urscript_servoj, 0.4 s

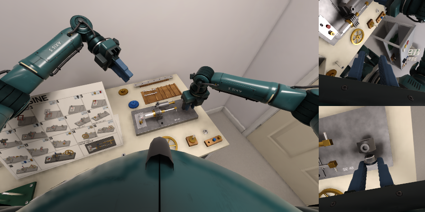R joints 70 37 -85 94 -112 78 -141, 501 -154 80, 13 4 -99, 32 -95 1, 22. L joints 72 34 -58 71 -60 100 11, 487 122 278, -39 -66 -64, -32 -55 77, 28. Torso joints 456. Base. Head 0 50. Camera 106 0 560, 64 0 -77, 0 -100 0
servoj([1.2260, 0.6490, -1.4921, 1.6347, -1.9469, 1.3552, -2.4648]) # right
rq_move(203) # right
servoj([1.2613, 0.5983, -1.0129, 1.2435, -1.0464, 1.7425, 0.1984]) # left
rq_move(190) # left
set_torso([0.456])
set_base([0.000, 0.000, 0.0000])
set_head([0.0010, 0.8741])

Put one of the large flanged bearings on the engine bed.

servoj([1.2274, 0.6334, -1.4903, 1.6117, -1.9452, 1.3525, -2.4670]) # right
rq_move(255) # right
servoj([1.2613, 0.5982, -1.0129, 1.2427, -1.0462, 1.7428, 0.1978]) # left
set_base([0.000, 0.000, 0.0001])
